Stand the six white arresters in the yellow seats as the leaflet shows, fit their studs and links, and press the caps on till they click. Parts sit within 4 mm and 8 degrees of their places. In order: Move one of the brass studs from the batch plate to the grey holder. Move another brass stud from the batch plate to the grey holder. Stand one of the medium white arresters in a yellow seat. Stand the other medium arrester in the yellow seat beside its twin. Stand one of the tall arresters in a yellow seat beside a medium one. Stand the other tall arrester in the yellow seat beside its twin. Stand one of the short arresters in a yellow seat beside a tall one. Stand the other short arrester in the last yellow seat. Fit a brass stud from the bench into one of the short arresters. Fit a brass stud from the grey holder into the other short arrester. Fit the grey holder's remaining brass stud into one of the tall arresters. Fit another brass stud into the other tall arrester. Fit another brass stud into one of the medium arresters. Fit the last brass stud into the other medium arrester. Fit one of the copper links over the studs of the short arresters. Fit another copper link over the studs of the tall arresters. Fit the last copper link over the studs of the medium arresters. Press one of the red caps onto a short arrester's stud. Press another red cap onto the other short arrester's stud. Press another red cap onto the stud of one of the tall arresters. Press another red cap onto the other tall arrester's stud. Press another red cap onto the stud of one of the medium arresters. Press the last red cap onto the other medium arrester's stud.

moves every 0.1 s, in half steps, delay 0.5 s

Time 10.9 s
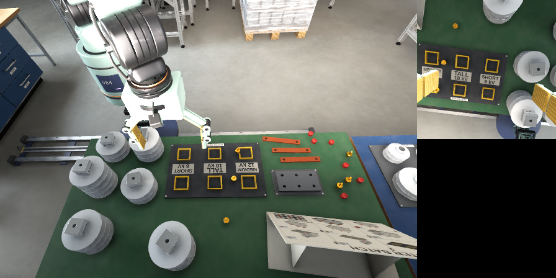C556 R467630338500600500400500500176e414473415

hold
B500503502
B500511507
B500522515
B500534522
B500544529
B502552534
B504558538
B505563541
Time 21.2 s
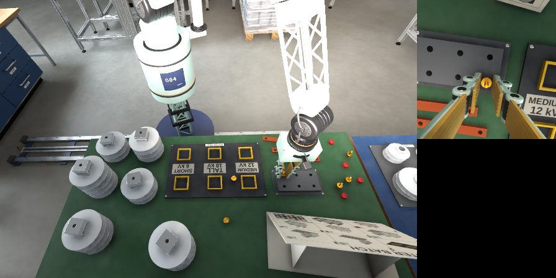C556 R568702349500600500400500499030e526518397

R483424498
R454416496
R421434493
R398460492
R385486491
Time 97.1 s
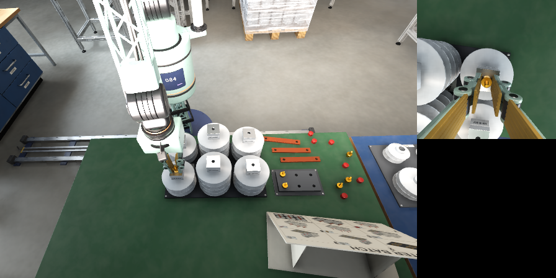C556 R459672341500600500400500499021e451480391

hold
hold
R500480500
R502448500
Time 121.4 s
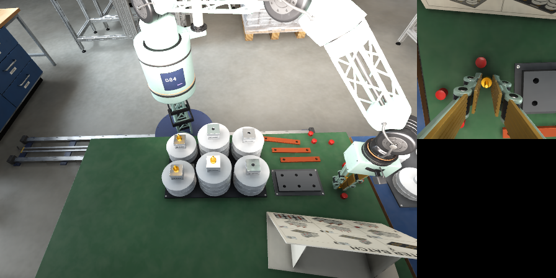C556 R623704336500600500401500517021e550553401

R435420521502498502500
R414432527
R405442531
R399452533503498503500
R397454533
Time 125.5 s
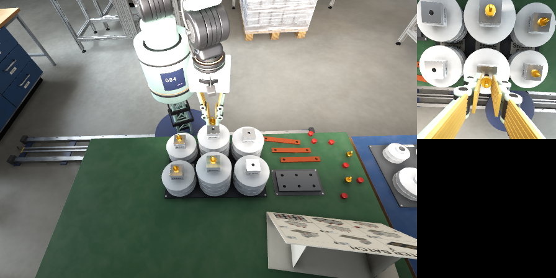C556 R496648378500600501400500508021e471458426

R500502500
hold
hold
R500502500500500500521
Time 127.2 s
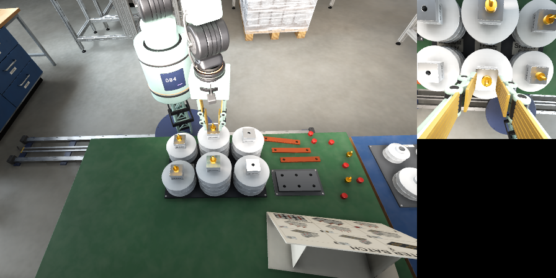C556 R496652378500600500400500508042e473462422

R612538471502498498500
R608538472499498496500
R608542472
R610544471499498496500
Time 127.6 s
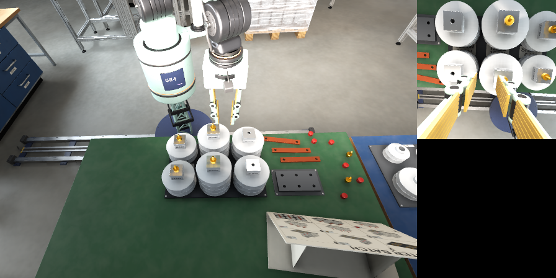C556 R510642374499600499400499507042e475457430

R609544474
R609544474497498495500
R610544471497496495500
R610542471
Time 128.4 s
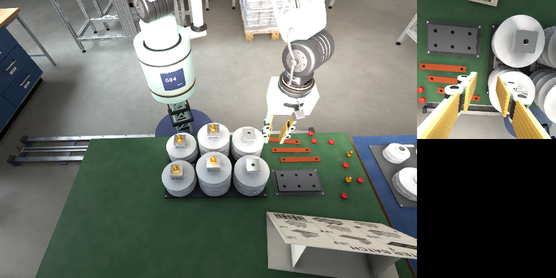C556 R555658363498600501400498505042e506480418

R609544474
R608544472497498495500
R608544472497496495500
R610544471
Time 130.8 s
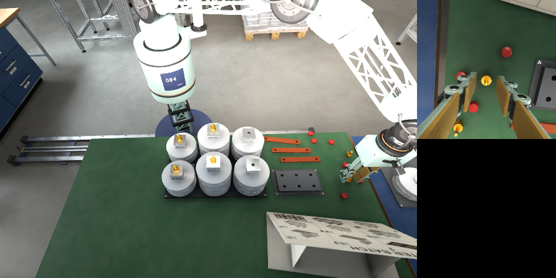C556 R634702343499600500400499500042e555557406

R500500500500500500460
R500500500500500500460
R500500500500500500467
hold
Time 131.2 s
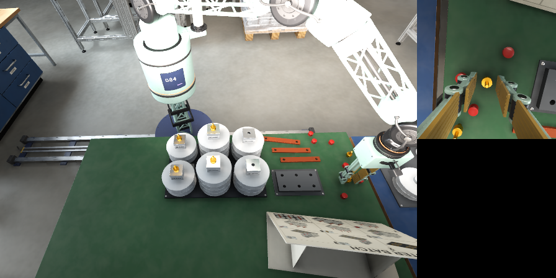C556 R634704343500600500400500500042e555559406

hold
R494486499
R485458499
R463432500
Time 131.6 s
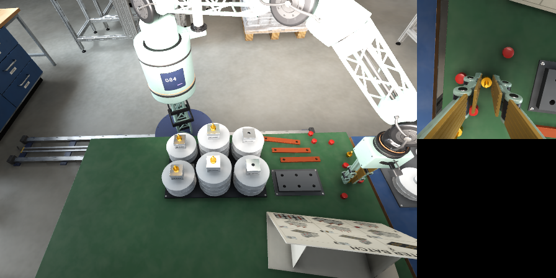C556 R634704343500600500400500500021e555558406

R434424498
R408434500
R398442500
R396444501
R395446499
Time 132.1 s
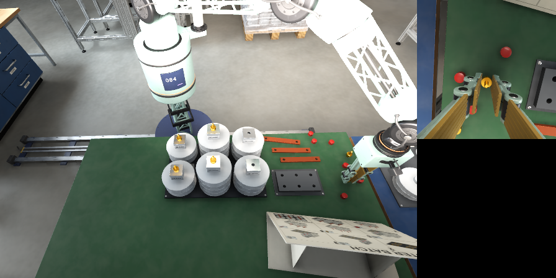C556 R633701343500600500400500500021e554554406

R393446499
R395448499
R395448499
R393448499
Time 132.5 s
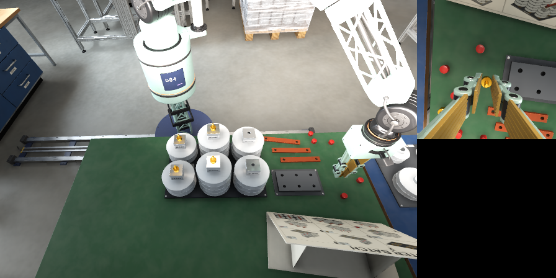C556 R616687342502600498400502500021e544531406

R395448499
R395448499
R393448499
R395448499
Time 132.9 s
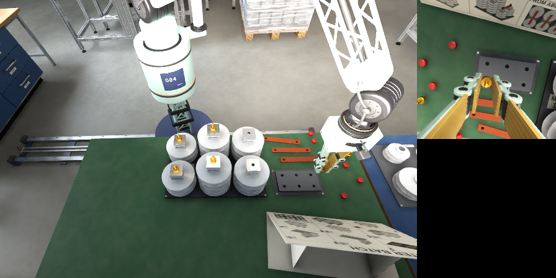C556 R595676342502600499400502500021e531512406

R395448497
R397450498
R405454499
R416462498
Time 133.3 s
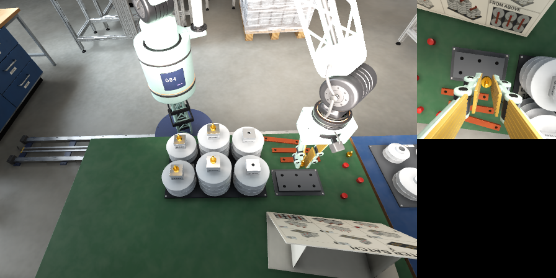C556 R573665342502600499400502500021e516497407

R428472498
R442482499
R458490497
R475498497
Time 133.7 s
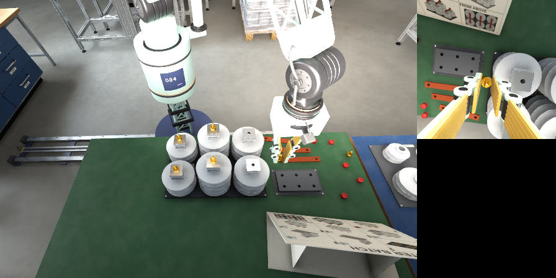C556 R551654342502600499400502500021e501484409

R487504499
hold
hold
hold
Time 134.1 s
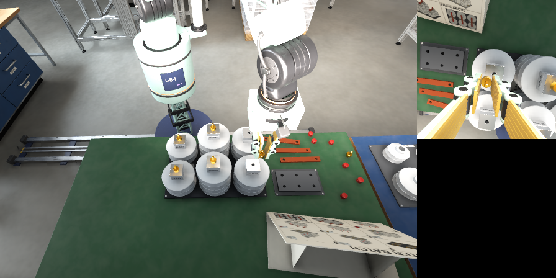C556 R535648342501600500400501500021e491477411

R500524498
R500548498
R502558498
R500548500
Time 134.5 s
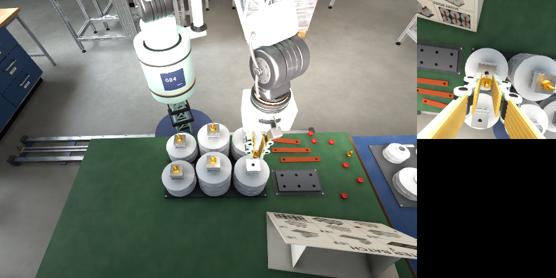C556 R532648342500600500400500500021e490476410

R500536500
R500532500
R498524502
R500518500
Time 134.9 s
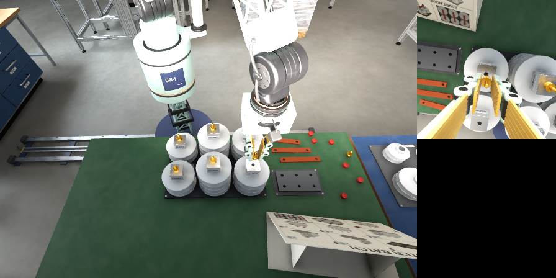C556 R532653342500600500400500500021e491479408

R500508500
hold
hold
R500500500
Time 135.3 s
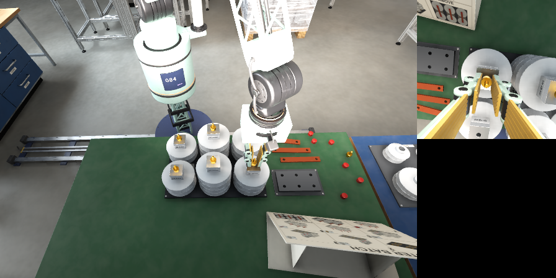C556 R532661342500600500400500500021e494484404

hold
hold
hold
R500500500500500500521
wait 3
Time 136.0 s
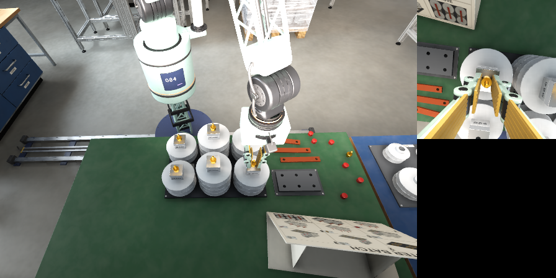C556 R532664342500600500400500500021e494485403

hold
hold
R500488500
R500460500
R511434504
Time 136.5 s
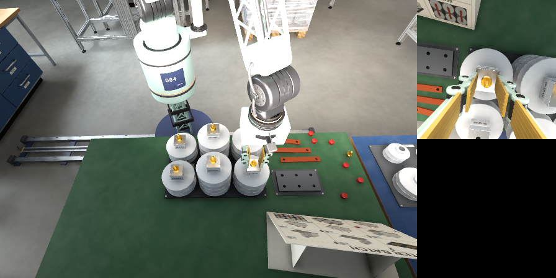C556 R532664342500600500400500500042e494485403

R539428512
R572448519
R596486526
R607518529
R611538531
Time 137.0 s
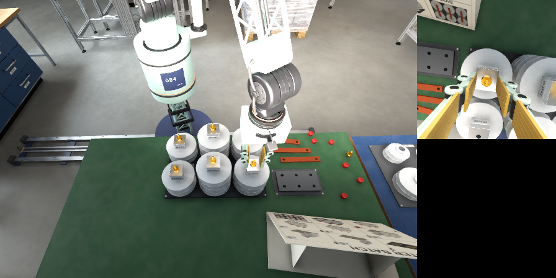C556 R532660342500600500400500500042e493483404

R611540531
R609542529
R609542529
R607544529
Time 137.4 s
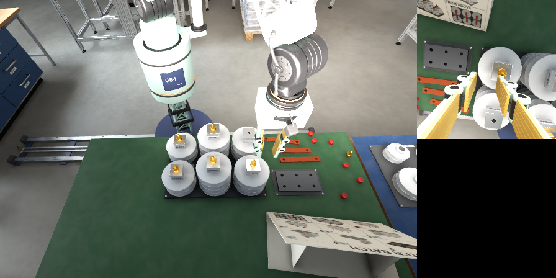C556 R544649345500600500400500500042e497479412

R607544531
R607544529
R607542529
R609544529
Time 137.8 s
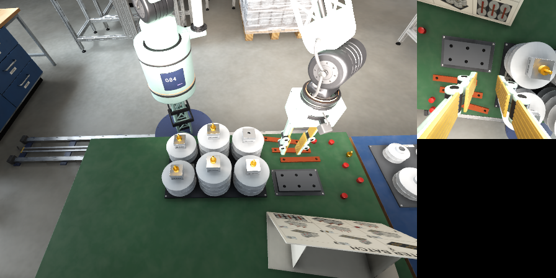C556 R567657351498600500400498500042e513489413

R609544529
R609544529
R607544529
R607546531
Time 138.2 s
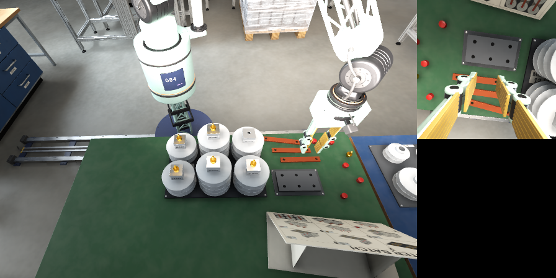C556 R589666358498600500400498500042e528500415

R607546529
R605546528
R594544524
R579540521
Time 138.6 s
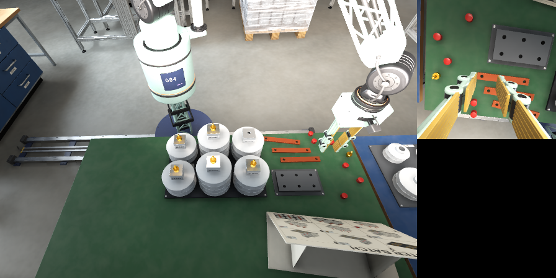C556 R611674364498600500400498500042e542513418

R557534516
R535528509
R517520502
R506510501
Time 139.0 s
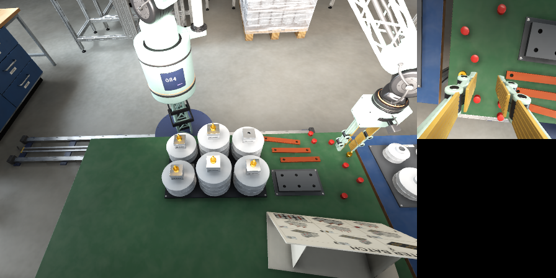C556 R633683370498600501400498500042e555529422

hold
R500500500
hold
hold
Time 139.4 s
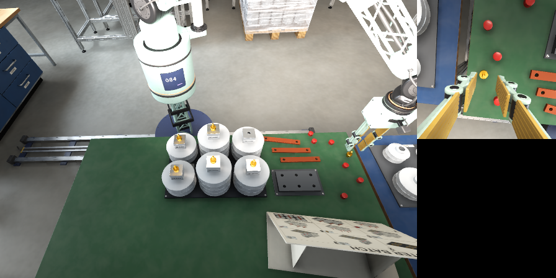C556 R645690373498600500400498500042e563541425

R502530500
R502560500
R500570500
R500550500
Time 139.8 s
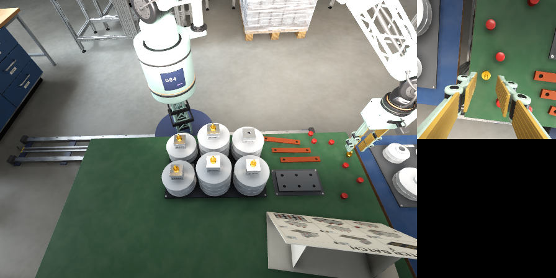C556 R646691374499600500400499500042e563541425

R500522500
hold
hold
hold
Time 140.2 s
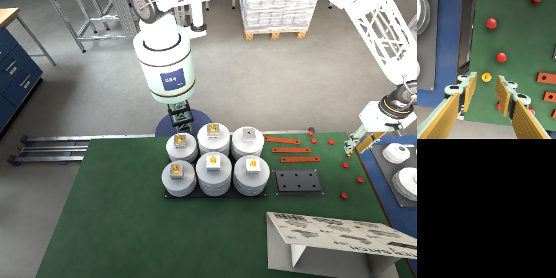C556 R646697373500600500400500500042e564545424

R500502500500500500460
R500502500500500500460
R500500500500500500460
R500500500500500500462
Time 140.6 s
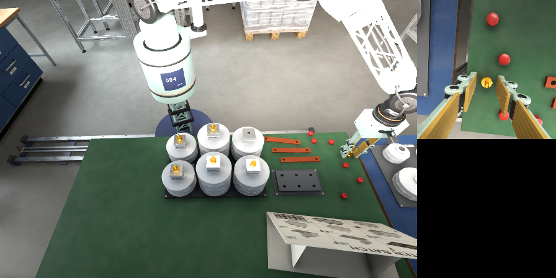C556 R646704373499600500400499500042e565550423

hold
hold
R498494500
R490470500
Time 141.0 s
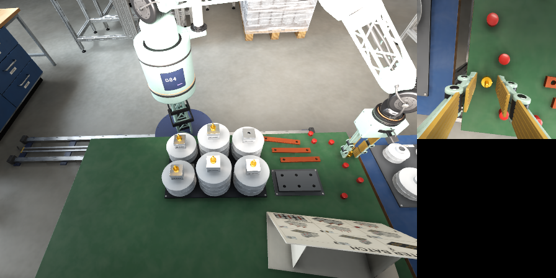C556 R646704373500600500400500500038e565550423

R475444499
R447430502
R419434504
R398442504
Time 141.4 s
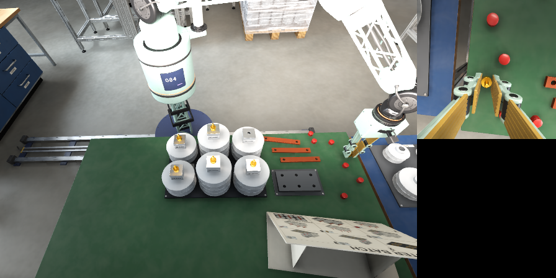C556 R646704373500600500400500500021e565550423

R395446505
R395452505
R392452504
R392452504
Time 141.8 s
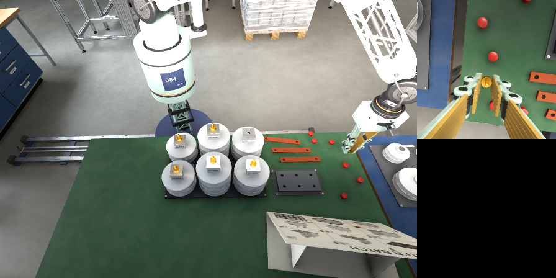C556 R639693374501600499400501500021e561538424

R392452504
R395454505
R395454505
R395454505
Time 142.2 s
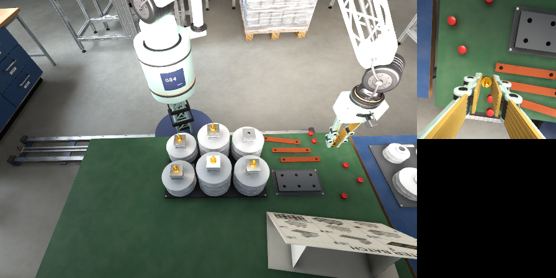C556 R617682375502600499400502500021e548516424

R394452503
R392452504
R392452504
R393454505
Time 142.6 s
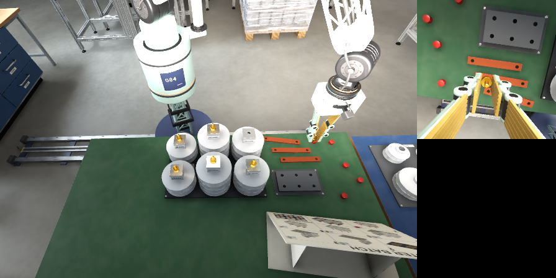C556 R595673376502600499400502500021e535500424

R394454503
R396454503
R398456504
R409462504
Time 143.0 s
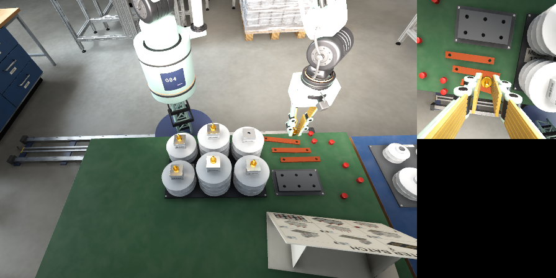C556 R573663377502600499400502500021e521485425

R420470501
R436480500
R449488501
R467498501
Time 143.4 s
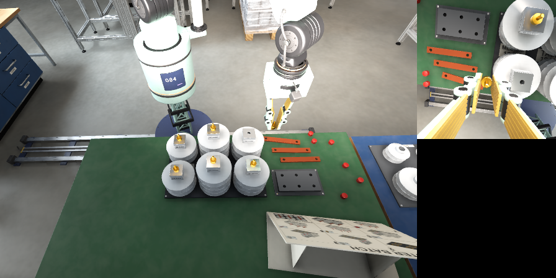C556 R551653377502600499400502500021e505473427

R482502500
R493504497
hold
hold
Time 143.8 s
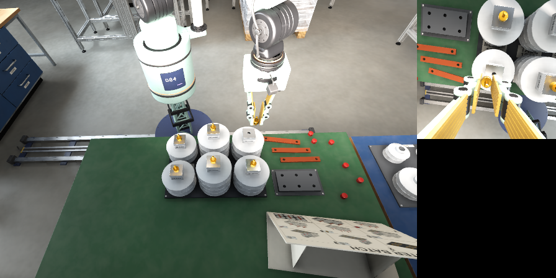C556 R535647378501600500400501500021e493465429

hold
R500524500
R502546498
R502556498
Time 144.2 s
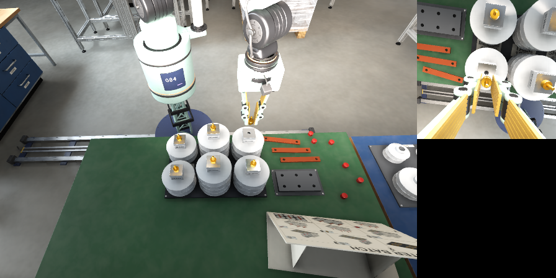C556 R531648378500600500400500500021e491464429

R500548500
R500538500
R500534500
R498524502
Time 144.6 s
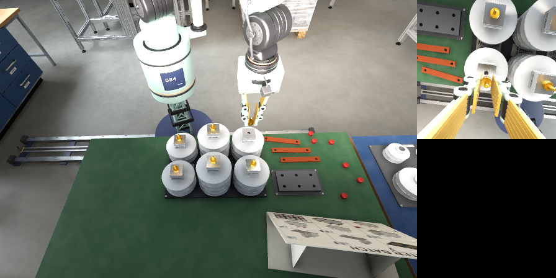C556 R531651378500600500400500500021e492465428

R498518502
R500510500
hold
hold
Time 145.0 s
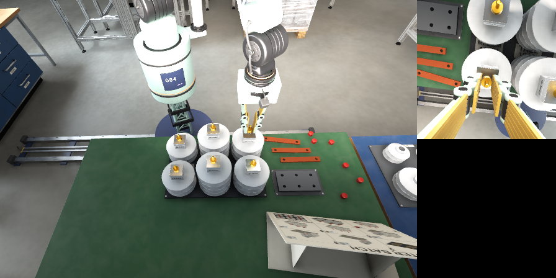C556 R532661378500600500400500500021e497471422

R500500500500500500521
hold
hold
hold
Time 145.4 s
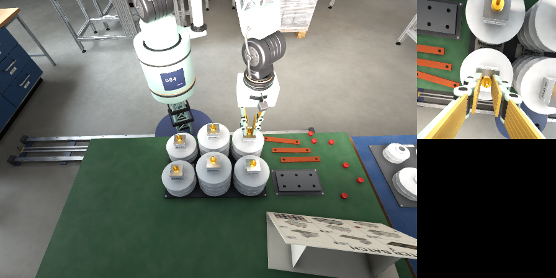C556 R532664378500600500400500500021e499474420

hold
hold
R500484500
R500454500
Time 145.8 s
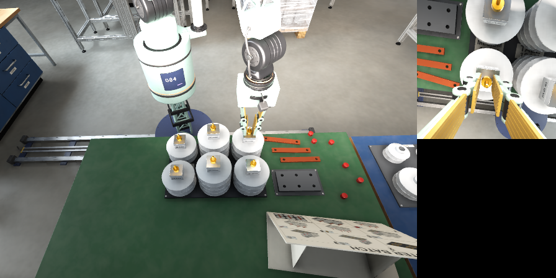C556 R532664378500600500400500500030e499474420

R511436506500492500500
R529440512500480500500
R547466518500470500500
R556492522500466502500
R558518522502462502500
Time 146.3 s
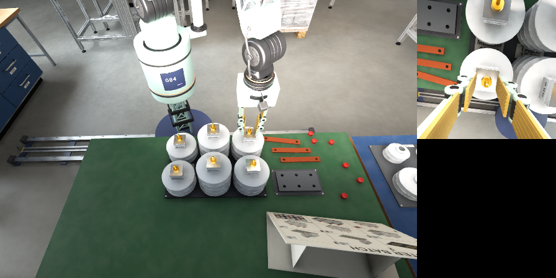C556 R532663378500600500400500500042e498473420

R554536521502462500500
R548544520502462498500
R546548521500462498500
R543552517500460498500
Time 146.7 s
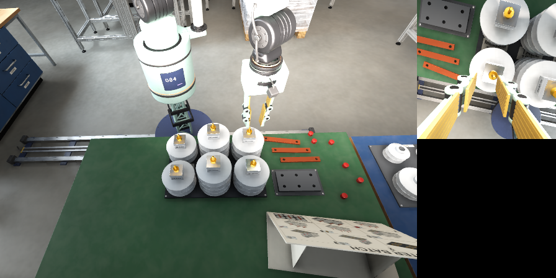C556 R537651380500600499401500487042e496467429

R543552517500460498500
R540552516502462498500
R541552518502462498500
R538552516499462496500
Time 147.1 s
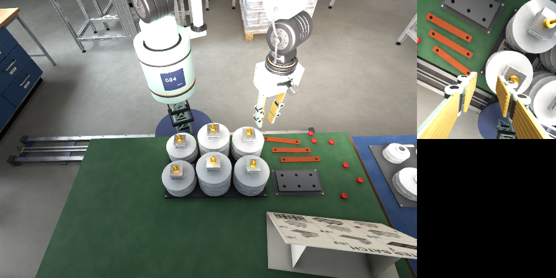C556 R548657385499600500408499461042e506472429

R538552516499462496500
R538552516500462498500
R538554516500462498500
R536554516500462498500
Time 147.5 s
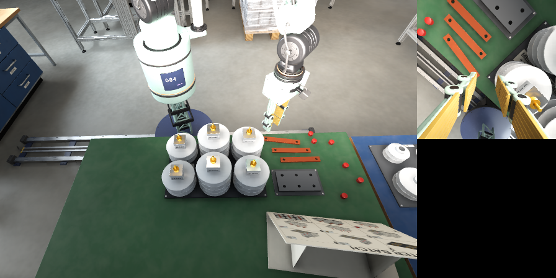C556 R557668388499600500423499436042e516480427

R536554516500464498500
R536554513499464496500
R532552513499466496500
R523544511500470498500
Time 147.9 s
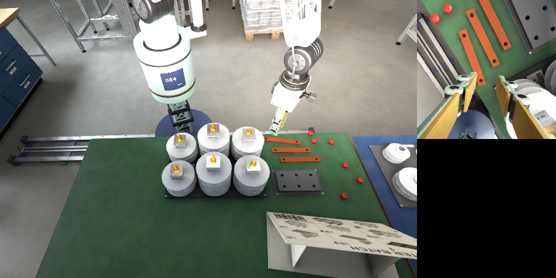C556 R565679392499600500444499417042e526489425

R516530507500480498500
R507516503500490498500
R502506502500496498500
hold
